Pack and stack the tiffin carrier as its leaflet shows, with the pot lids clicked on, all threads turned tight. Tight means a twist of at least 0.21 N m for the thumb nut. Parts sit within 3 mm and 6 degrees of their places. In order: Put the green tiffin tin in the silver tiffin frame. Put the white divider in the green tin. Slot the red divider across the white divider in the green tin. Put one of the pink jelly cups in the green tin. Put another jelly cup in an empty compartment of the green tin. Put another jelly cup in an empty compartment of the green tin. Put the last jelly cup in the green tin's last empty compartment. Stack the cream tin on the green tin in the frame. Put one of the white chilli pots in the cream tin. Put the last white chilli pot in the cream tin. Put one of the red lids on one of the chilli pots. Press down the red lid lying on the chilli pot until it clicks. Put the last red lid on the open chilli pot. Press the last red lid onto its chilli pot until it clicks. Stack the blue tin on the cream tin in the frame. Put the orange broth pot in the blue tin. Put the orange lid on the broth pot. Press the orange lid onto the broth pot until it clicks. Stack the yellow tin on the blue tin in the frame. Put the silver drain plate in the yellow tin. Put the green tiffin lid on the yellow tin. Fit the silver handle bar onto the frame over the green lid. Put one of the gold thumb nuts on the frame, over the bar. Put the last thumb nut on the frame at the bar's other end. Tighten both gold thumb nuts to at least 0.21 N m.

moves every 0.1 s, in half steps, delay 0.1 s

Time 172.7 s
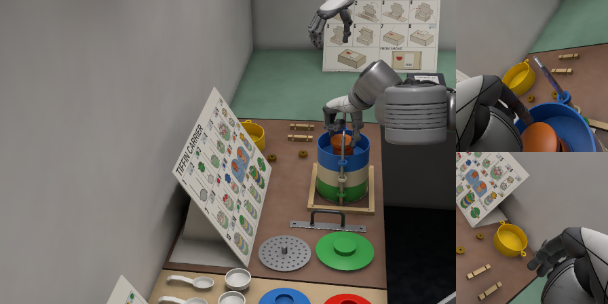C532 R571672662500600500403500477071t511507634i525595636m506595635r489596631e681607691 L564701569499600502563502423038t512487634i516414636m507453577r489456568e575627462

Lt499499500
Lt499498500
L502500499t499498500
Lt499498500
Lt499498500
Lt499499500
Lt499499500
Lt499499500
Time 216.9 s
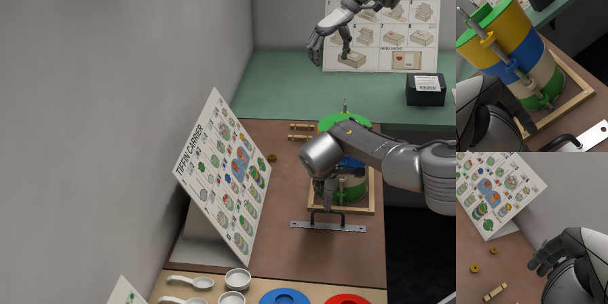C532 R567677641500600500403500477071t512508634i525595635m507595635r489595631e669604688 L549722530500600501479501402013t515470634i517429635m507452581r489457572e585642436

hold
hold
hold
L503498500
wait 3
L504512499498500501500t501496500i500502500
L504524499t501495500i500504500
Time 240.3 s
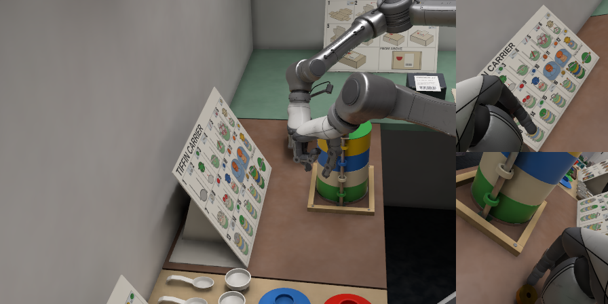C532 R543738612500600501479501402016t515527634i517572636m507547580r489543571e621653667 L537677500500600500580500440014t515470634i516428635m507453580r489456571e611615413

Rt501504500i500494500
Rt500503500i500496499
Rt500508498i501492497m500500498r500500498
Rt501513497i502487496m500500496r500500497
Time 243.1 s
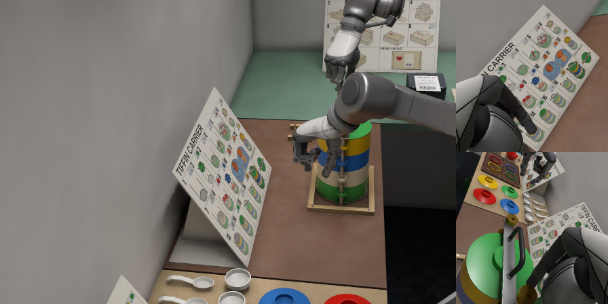C532 R567675587500600501437500422013t515529634i516568635m507549568r489547560e638604673 L537677500500600500580500440014t515470634i516428635m507453580r489456571e611615413

R504500502t500514496
R507508502t500514496
R513516503t500514496
R510516502t500513497
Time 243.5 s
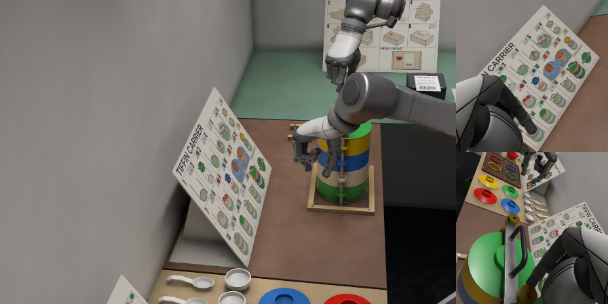C532 R568677588500600501437500422013t515529634i516568635m507549568r489547560e638605674 L537677500500600500580500440014t515470634i516428635m507453580r489456571e611615413

R506514501t500513497
R503514500t500514497
R503514500t500514496
R503508500t500514496
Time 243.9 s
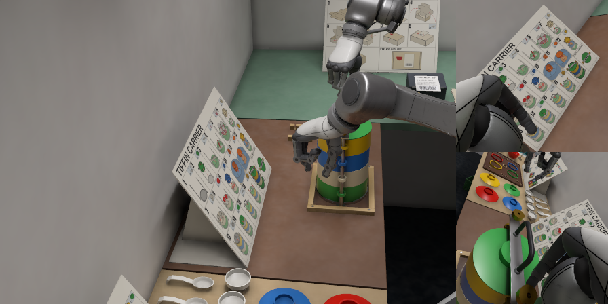C532 R568680588500600501437501422013t515529634i516568635m507549568r489547560e637607674 L537677500500600500580500440014t515470634i516428635m507453580r489456571e611615413

Rt500514496
Rt500514497
Rt500514497
Rt500514497
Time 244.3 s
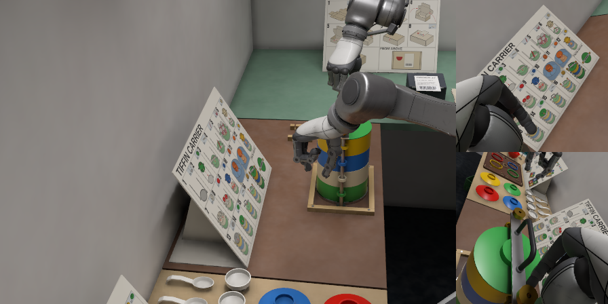C532 R568681588500600501437500422013t515529634i516568635m507549568r489547560e637607674 L537677500500600500580500440014t515470634i516428635m507453580r489456571e611615413

R501504502t500514496
R501508502t500514496
R503506500t500514496
Rt500514497
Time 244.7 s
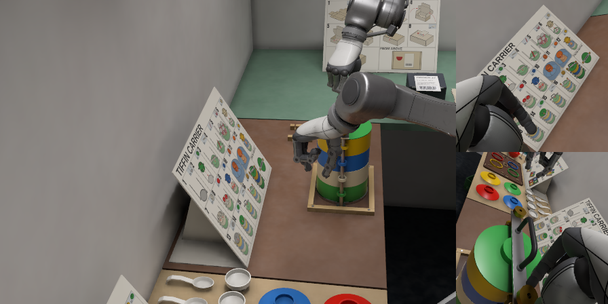C532 R568682588500600501437500422013t515529634i516568635m507549568r489547560e637608675 L537677500500600500580500440014t515470634i516428635m507453580r489456571e611615413

Rt500514497
Rt500514497
R503498500t500514496
R503486500t500514496
R503472500t500514496
R502462499t499513497i502488497
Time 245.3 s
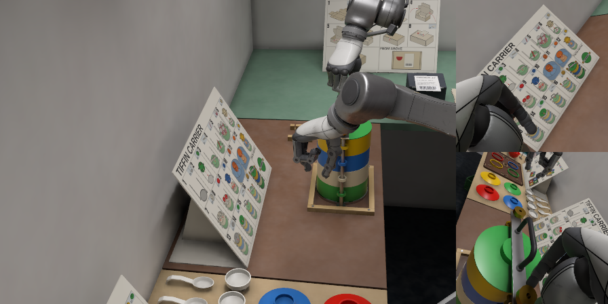C532 R568681588500600501437501422013t515529634i516568635m507549568r489547560e637607674 L537677500500600500580500440014t515470634i516428635m507453580r489456571e611615413

R504462499t500509498
R503478500t499503500i500497499
Rt498491503i498508503m499498513r500496511
R501500502t499495503i499505503
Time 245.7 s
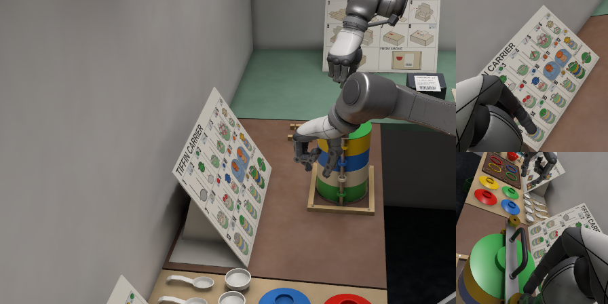C532 R568674588500600501437500422000t517540632i518557633m507548570r489546562e639604674 L537677500500600500580500440014t515470634i516428635m507453580r489456571e611615413

Rt499498502i499504503
Rt500503501i500497501m500501503r500500503
Rt501505500i501495500
Rt501505500i501494500
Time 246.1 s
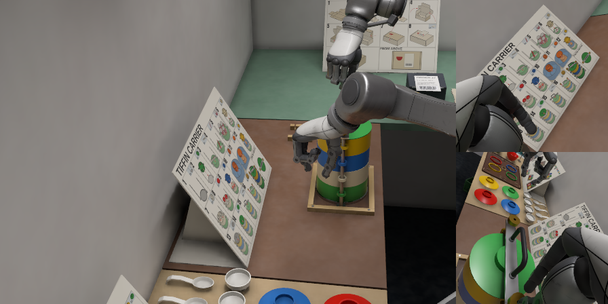C532 R568675588500600501437500422000t516538634i517559636m507547580r489543571e639604674 L537677500500600500580500440014t515470634i516428635m507453580r489456571e611615413

Rt500499500i500504500 L505498506500498500500t500503500i500497501
R501500502500504500500t499494500i499509500 L512496521500494500500t499506500i500494501
R501500502500508500500t498490500i498513500 L520496540500488500500i500495500
R504500502500508500500t498489500i498513500 L532494561500480500500
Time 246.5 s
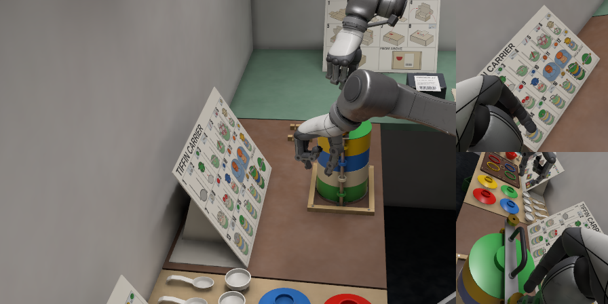C532 R568675588500600501435501424005t516535634i517565636m507547581r489543571e638604674 L539677504500600500583500444021t514475634i516424636m507453580r489456571e609616415

R504500502498508501500t498489500i499512500 L539494576500472500500
R503502503498508501500 L543494584498466501500i500499500
R503502503500508500500 L543494584498464501500e432498569
R501502502500508500500 L542492582500462500500e431492580
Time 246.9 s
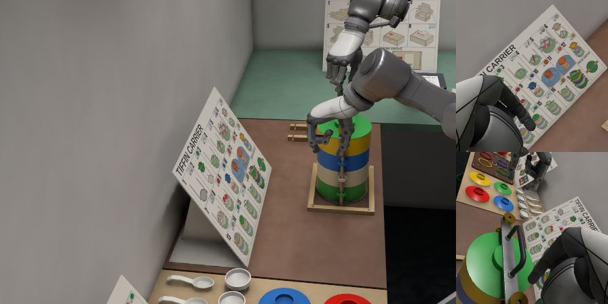C532 R568675588500600500431500428021t514525634i516576636m507547581r489543571e639605675 L547676518500600500592500462022t514476634i516423635m507453580r489456571e601616421

R503500500500508500500 L542490582500462500500e431488593
R504500502500508500500 L543488587500462500500e431486608
R504500502498508501500 L541488588500464500500e437482616
R503502500498508501500 L537488583500470500500
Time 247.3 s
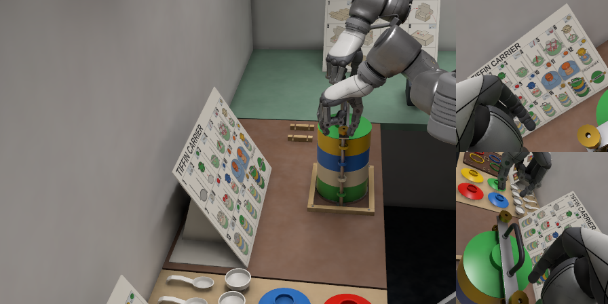C532 R568676588500600500426500433022t514524634i516577636m507547581r489543571e639605675 L556674538500600501600501492023t514476634i516422635m507453580r489456571e584613447

R503502500500508500500 L530496566499478498500
R503500500500508500500 L518512537499488498500
R503500497500506500500 L506522511
L503514497
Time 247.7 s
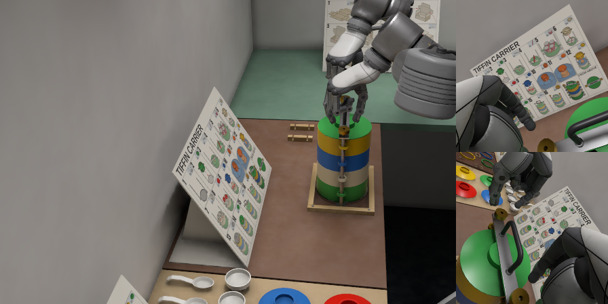C532 R568676589500600500423500437022t514524634i516577636m507547581r489543571e639606675 L560675548500600500600500503023t514476634i516422635m507453580r489456571e579612459

R502498496
hold
hold
hold
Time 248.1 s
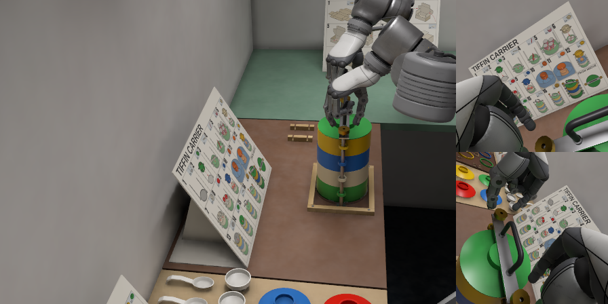C532 R568676588500600500422500437022t514524634i516577636m507547581r489543571e639606675 L560676548500600500600500503023t514476634i516422635m507453580r489456571e578613460

hold
R500498497 L500500497
R502498496 L501500494
hold
hold
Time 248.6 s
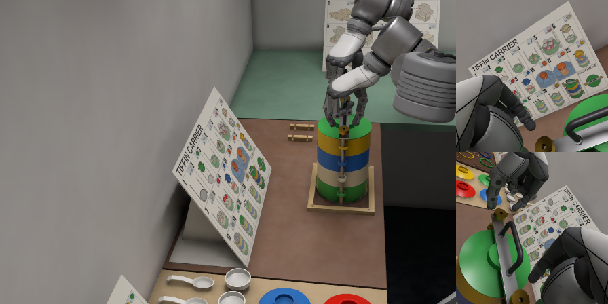C532 R568676588500600500422500437022t514524634i516577636m507547581r489543571e638606675 L560676547500600500600500503023t514476634i516422635m507453580r489456571e578613459

hold
R502508499501502502500t500502500i500499500 L501504502t500498500i500502500
R500514500 L501512504t500494499i500504499m500500499
R501518502 L501518504t500498500i500501500m499500500
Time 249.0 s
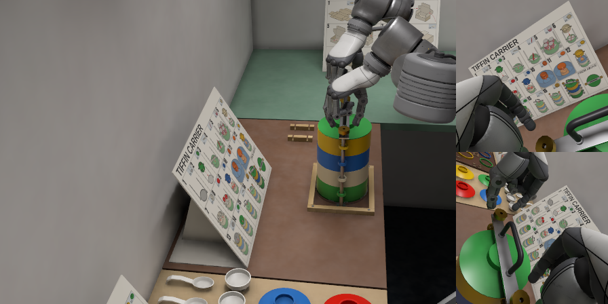C532 R568677588500600500422500438021t514525634i516577636m507547581r489543571e638607675 L560677548500600500600500503021t514476634i516423635m507453580r489456571e578614460

R503518500 L501516502i500501500
R503514497 L502512499
R503508497 L503508497
R503504497 L503504497
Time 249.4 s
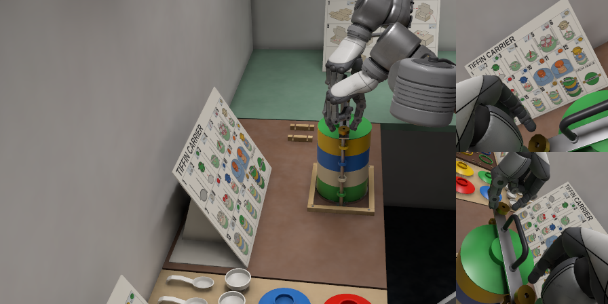C532 R568681588500600500422500438020t514526634i516576636m507547581r489543571e637610675 L560681548500600500600500503019t515474634i517424635m506453580r489456571e577616460

hold
hold
hold
R503498500500494500500t501504500i500495500 L503498500500494500500t501496500i500503500
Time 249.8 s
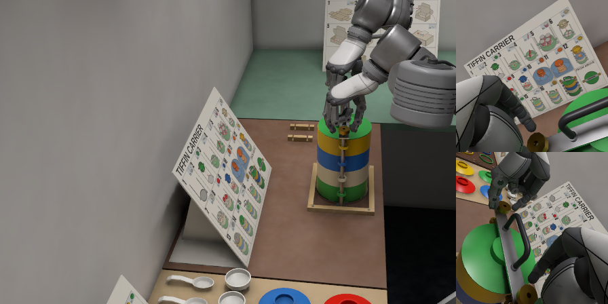C532 R568681588500600500422500438020t514526634i516576636m507547581r489543571e637610675 L560681548500600500600500503019t515474634i517425635m506453580r489456571e577616460

R501496502500490500500t501505500i500494500 L503496500501488502500t501494500i500504500
R501496502500492500500t501505500i500493500 L503498500i500504500
R502500499t500502500i500493500 L502500499t500500499i499505500
Rt500499500i500493500 Lt500500499i500505500
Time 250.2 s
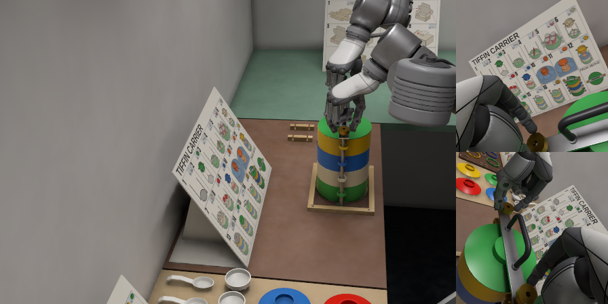C532 R568681588500600500425500434013t515530635i516570636m507547580r489543571e637609676 L560681548500600501600500508014t515471635i517428635m506453580r489456571e577616461

Rt501509498i501490497m500500499r500500499 Li500505500
Rt502520494i503482493m500500496r500500497 L502500499t500495499i500504499
R503500500500506500500t503528490i504476489 L504500499499504498500t501485497i501512496m500500498r500500498
R503500500500538500500t503527491r500500497 L504500499499532498500t502475493i503520492m501500496r500500497e510500474
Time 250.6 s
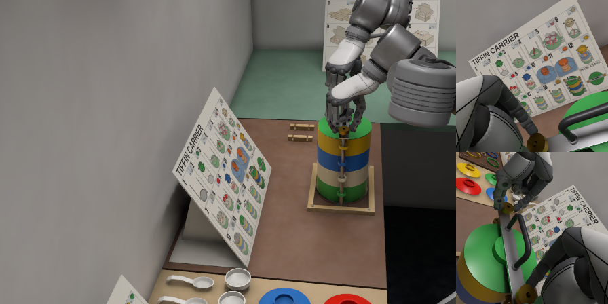C532 R568681588500600500424500435010t515531634i516567635m507547577r489543569e637610676 L560681548500600500600500507013t515471634i516431635m506453580r489456571e577617461

R504500499500572500500t502527491i504476491m500500497r500500497 L503500500500562500500t502474492i504524491r500500497
R503498497500590500500t502526492m500500497r500500497e464510475 L503500497501576502500t502474492m500500497r500500497
R503500497501596502500t502525491m500500497r500500497 L502500496501580502500t502475492m500500497r500500497
R503500497501598502500t502525491m500500497r500501497 L502500496502582499500t502475492m500500497r500500497
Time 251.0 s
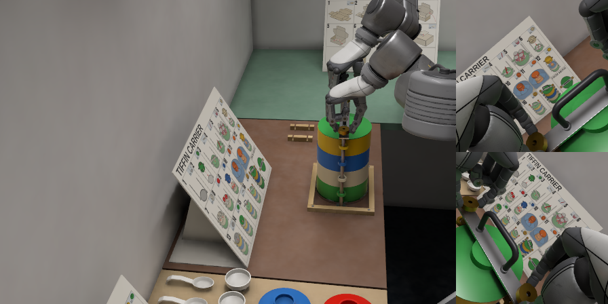C532 R568682589500600500400500490010t516532634i516568635m507548574r489543565e631612671 L560682548500600499590500457010t515469634i516432635m507453575r489456567e581618448

R500500497501598502500t502525491i505474490m500500497r500501497e433484428 L500500497502584499500t502476492i504524491m500500497r500500497e528502443
R502500499502596499500t502525491m500500497r500501497 L500500497503582500500t502476492m500500497r500499497
R503500497502596499500t502525491i504475490m500500497 L500500497503582500500t502476492m500500497r500499497
R502500496503598500500t502525491m500500497r500501498e442484410 L499500498502582499500t502476492m500500497r500499497
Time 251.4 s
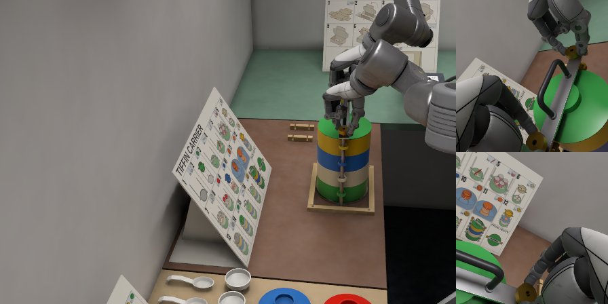C532 R568682589500600499419501558009t516532634i520568636m507548571r489545562e618609657 L560682548499600499549499413010t515468634i516432635m507453572r489455563e586617439

R500498497504592499500t502525491m500501497e454474409 L499500498502578499500t502476492m500500497
R502498499503562497500t503526491r500502499 L500498500502550499500t502476492m500499497r500499498
Rt502526491e489488470 L501498502502520499500t501477492
Rt502526491 L501498502t501477492r500499499
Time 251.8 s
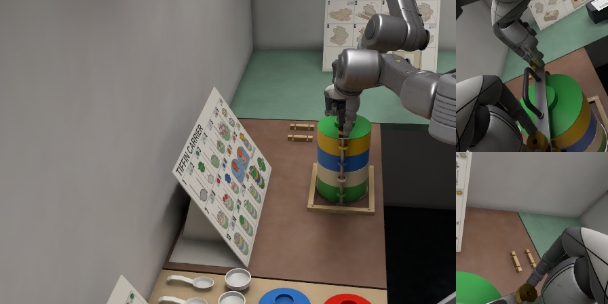C532 R568681589500600500452500588010t515531634i516567635m507549568r489546560e612604645 L560682548500600500514500401010t515468634i516432635m507452568r489454560e587614440

Rt502526491 Lt501477492
Rt502526491 Lt501477492
R502498499500500500500t502521494i504480493 Lt501481494i503520493
Rt500508498i501492498 Lt500493498i501508498
Rt500499500i500501500 L503496500t500501500i500499500
hold
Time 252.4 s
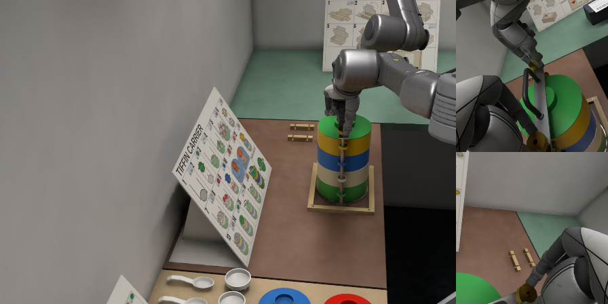C532 R568681589500600500452500588011t515531634i517568636m507549568r489547560e612604644 L560681548500600500514500401011t515469634i516431635m507452568r489454560e587614440

R502498499500496500500 L503498500500496500500i500499500
R503498500500464500500t500499500i500500499 L503500500498468501500t500501500
R503498500500426500500t500498500i500502500 L503500500498436501500t500502500i500498500e496526493
R505498503500404500500t499495500i500505500m500500502r500499503 L506498501500416500500t499503500i500498500
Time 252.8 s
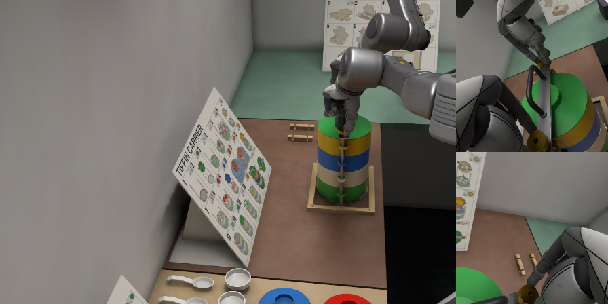C532 R568681588500600501431500572015t515529634i516571635m507549568r489547560e615605650 L560681548500600499536499407015t515471634i516428636m507452568r489454560e587615439

R505498503498394501500t499495500i500505500m500497505r500498506e559522591 L504498502501406502500i500498500
R504498502498388501500t500498500i500503500m500499506r500497507 L503498503501404502500
R503498503498386501500t500501500m500500507r500498507 L503500503501402502500i500499500m500501505r500502505
R501500504497388500500m500500507r500499505e570516572 L501500502498402501500i500499500m500502508
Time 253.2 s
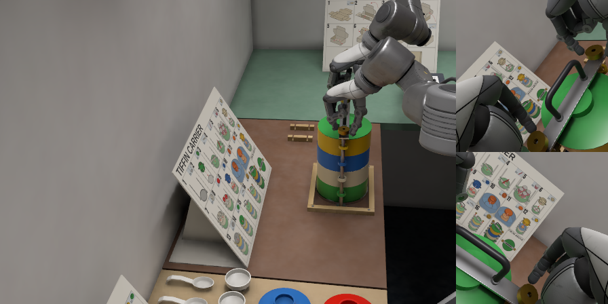C532 R568681588501600502401500510020t514525634i516575635m507547573r489544567e625608664 L560681548501600501583500444018t515473634i516427636m507452568r489454560e584619442

R503500503497388500500m500500502 L501498502498402501500m500502508r500501507
R501496502497398500500m500500502e542480525 L503498500497410503500m500502504r500501506e469474598
R501496502496414501500i500499500m500500502r500500501e523460499 L503498500497424503500m500500502r500501506
R500494500496426501500 L502498499497434500500m499500502
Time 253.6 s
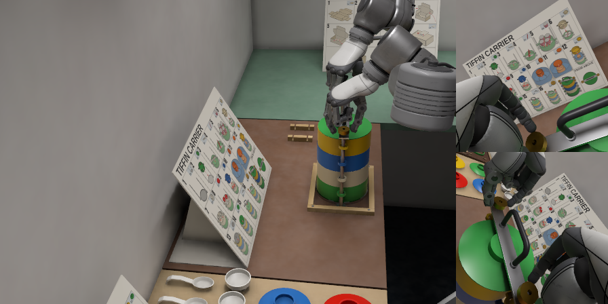C532 R568682589500600502422502437019t515526634i516576636m507547577r489543571e636608674 L560681548500600501600500509017t515473634i516425636m507455576r489456568e577617459

R497494497497444500500m500500502 L503498497497450500500
R499494496497472500500 Lm500500502
L502498499497494500500m500499502
hold
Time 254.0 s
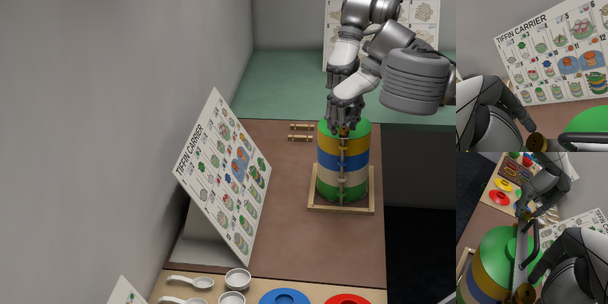C532 R568681589500600500447500415018t515526634i516575636m507547580r489543571e637602672 L560681548500600500593500537017t515473634i516425636m507454578r489457571e575615470

R503498497 L503498497
Lm500499501
hold
L500500497
R503500497 Le501496502
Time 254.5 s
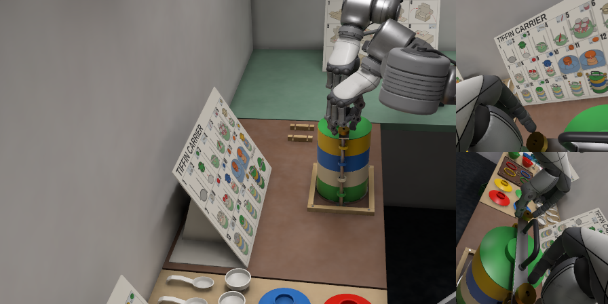C532 R568681589500600500446500416018t515526634i516575636m507547580r489543571e637602672 L560681548500600500593500537018t515473634i516425636m507453580r489457571e575615470

hold
R503498497
hold
Rt500502500i500498500 Lt500499500i500502500
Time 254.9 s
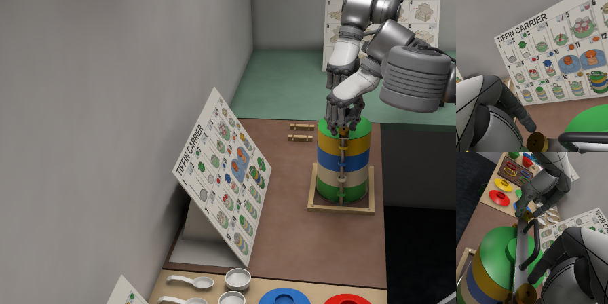C532 R568681588500600500446500416018t515526634i516575636m507547580r489543571e637602672 L560681548500600500593500537018t515473634i516425636m507453580r489457571e575614470

Rt501505500i500494500 Lt501496500i500506500
R503496497 L503496500
Rt501504500i500494500 Lt500499500i500506500
R503498497t500499500i500494500 L502498499i500502500
Rt500504499i500495499 Lt501491498i502511497m500500499r500500499
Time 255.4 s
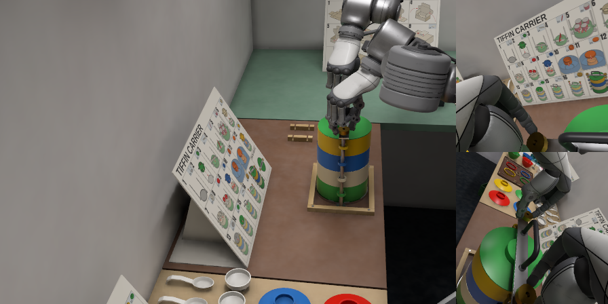C532 R568681588500600500446500416012t515529635i516569636m507547580r489543571e637602672 L560681548500600500593500537014t515472634i516430636m507453580r489457571e575614470

R502500499t501515496i502486495m500500498r500500498 Lt502480495i503519493m500500497r500500497
R502500499t503525492i504478491m500500496r500500497 Lt502473491i504525490m500500496
R502500499500506500500t502527491i504476490r500500497 L503498500500504500500t503474492r500500497
R503500500500530500500t502527491m500500497r500500497e501502502 L504498499500526500500t502474492i504524491m500500497r500500497
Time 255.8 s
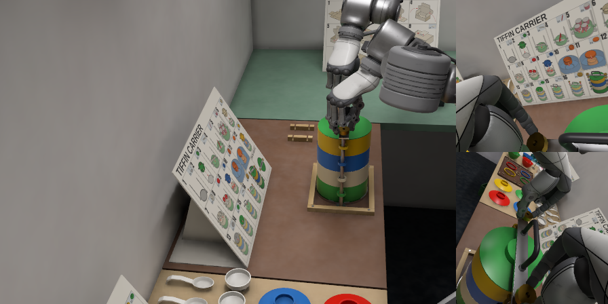C532 R568681588500600500445500416010t515531634i517567635m507547577r489543569e637602672 L560681548500600500593500536011t515470634i516432635m507453576r489457568e575614470

R504500499502556499500t502526491m500500497r500500497e502518512 L503500497501550502500t502478493i504521492m500500497r500500497
R504500499501572502500t502526491m500500497r500500497 L503500497501562502500t501480494i503520493m500500497r500500497
R504500499500588503500t502525492m500500497r500500497 L503500497500576500500t502478493i503522492m500500497r500499497
R503500497498602501500t502525492i504476491m500500497r500501497 L503500497500590500500t502475492i504524491m500500497r500499497e529518412
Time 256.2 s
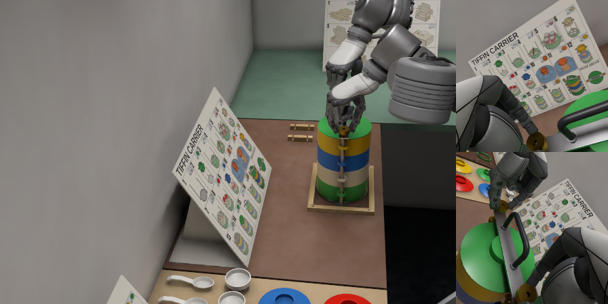C532 R568681589500600501411501454009t516532634i516568635m507547573r489544565e636607674 L560681548500600499600500493011t515469634i516432635m507453573r489456564e578617458

R502500496498612501500t502525492m500500497r500501497 L502500496502598499500t502475492m500500497r500499497
R502500496501614502500t502525491m500500497r500501497e428486425 L502500496502598499500t502475492m500500497
R502500496503612500500t502525491m500500497r500501498 L502500496503598500500t502476492m500499497r500499498
R502500496503612500500t502525491m500501498e426474398 L500500497503598500500t502476491e528488456
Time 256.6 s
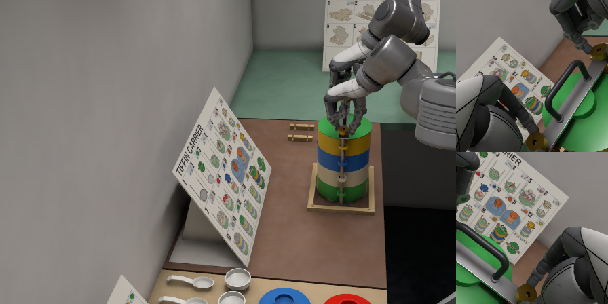C532 R568681589500600499406500534010t515532634i516568635m508547569r489545561e623605661 L560682548499600499570499429010t515468634i519432635m507452569r489455561e585618442

R502500496503608500500t502525491r500502499 L500500497503594497500t502476492i502525490r500498499
R500500497503600500500t502525491m499501499 L499500498502588499500t502476492
R500500497502574499500t502524491i505475490e464492431 L498500501502564499500t502477492
R502500499503534497500t502524491 L500498500502530499500t502477492
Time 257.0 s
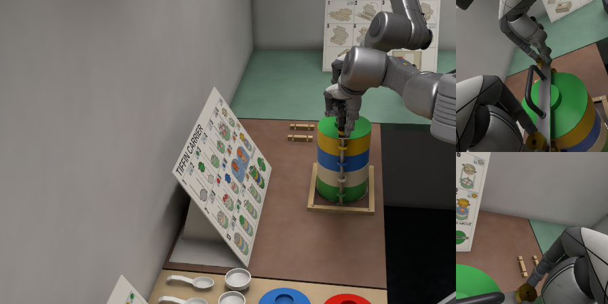C532 R568681588499600499449500586010t516532634i517568635m507548568r489547560e613602645 L560682548499600499516500401010t515468634i516432635m507452568r489453560e587613440

R502500499t502524492 Lt502476492
Rt502524492 Lt502476492
R502500499500500500500t502524492 Lt502476492
Rt502524492 Lt502476492
Rt502524492i500475490 L501500502t502476492
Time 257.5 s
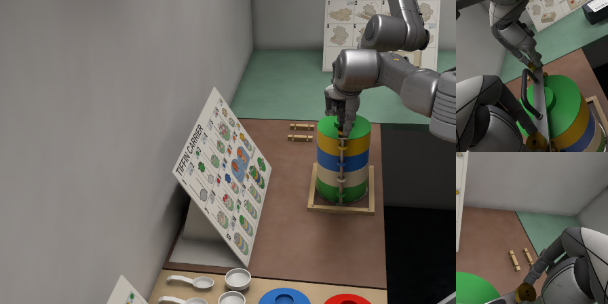C532 R568681589500600500453499588010t516532634i521568636m507548568r489547560e613601643 L560682548500600500513500401010t515468634i516432635m507452568r489453560e587613440

Rt503524492 L501498504t502476492
Rt503524492 Lt502476492
Rt503525492 Lt502476492i504524491
Rt503525492 Lt502475492
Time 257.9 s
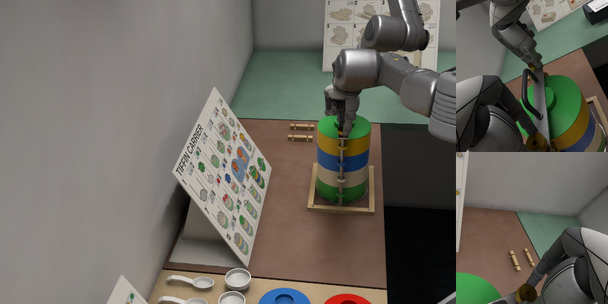C532 R568681588500600500453499588010t516532634i516568635m507548568r489547560e612601643 L560682548500600500513500401011t515469634i516433635m507452568r489453560e587613440

Rt503525492 Lt502475492
Rt502518495i503482494 Lt501482495i503517495
R502498499t501505499i501495499 L501498502t501495499i501505499
Rt500499500i500501500 L501496502t500500499i500499500
Lt500501500
R500498500500492500500t500499500 L501498502500492500500i500499500
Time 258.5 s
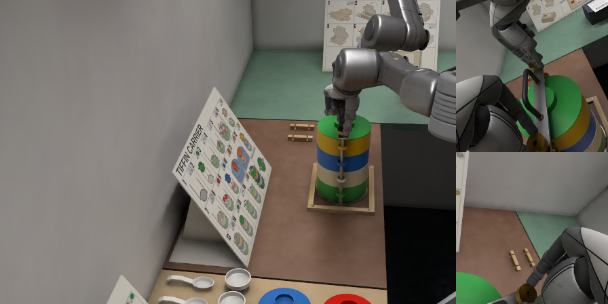C532 R568681588500600500453500588013t515530634i516570636m507548568r489547560e612601643 L560681548500600500513500401014t515471634i517431635m507452568r489453560e587613440

R503498500500456500500i500500499 L501500502500462500500
R503498500500420500500t500497500i500503500 L503500500500432500500t500502500i500497500e497528490
R505498503500400500500t499496500i500505500m500500502r500498503 L507498502501414502500t500503499i500496499
R505498503498392501500i500505500m500499508r500497507e559526594 L504498502501404502500t500504499i500496499
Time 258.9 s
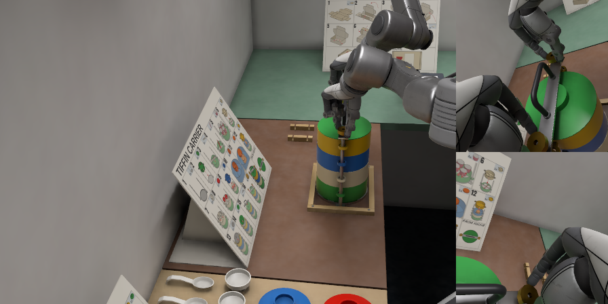C532 R568681588500600501416500555017t515528634i516573635m507548568r489546561e618604654 L560681548500600500553500415017t515473634i517428635m507452568r489453560e586617439

R505500503497388500500t500499500i500502500m500499509r500497507 L503498503501402502500t500501500m500501502r500501502
R504500505497388500500m500499508r500499506e572526588 L503498503498402501500m500501506r500502505
R501498504497388500500m500500505r500500504 L503500503498402501500i500499501m500500506r500501506
R503498503497388500500r500500503 L501500502498402501500t500499500m500500507r500501506
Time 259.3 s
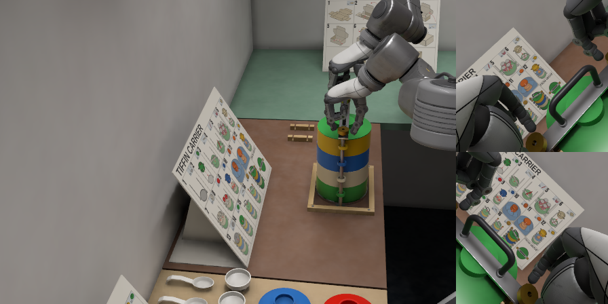C532 R568682588501600502401501486019t515526634i516576635m507547577r489544568e629607668 L560681548501600501593500463019t514475634i517426635m507453572r489455563e582619447

R501498502496402501500m500500502r500500502e536476519 L502498499498414501500m500500506r500501505e472474592
R500496500496420501500 L503498497496430501500m499500505r500502505
R499494498498430501500m500500501 L502498496496438501500
R499496498498448501500 L503498497497454500500m500500502
